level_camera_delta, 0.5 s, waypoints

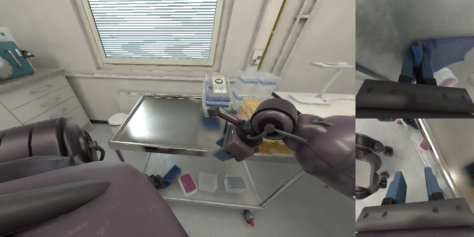R 138 303 242, -35 90 26, 44 -8 89, 36. L -126 937 429, 28 90 35, 57 -44 69, 11. Camera 1267, 0 60 80, 100 0 0

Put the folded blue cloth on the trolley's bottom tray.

R500500500 L495508495497500502496
